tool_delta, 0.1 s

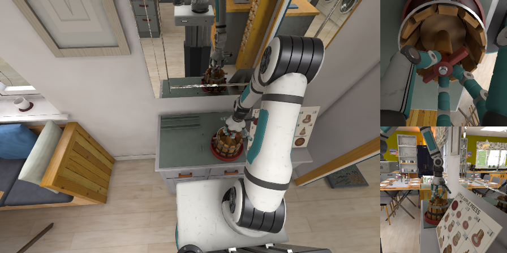R 249 824 501, 0 100 0, -70 0 -72, 21, tips 0 -20 146, 108 -35 133, 10 14 146, -10 15 146, -109 -35 133. Base. Camera 1017, 0 83 55, 100 0 0

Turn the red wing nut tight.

R500500499500500504485t500519489i494502505m492487491r510486490l506502505 B500500500
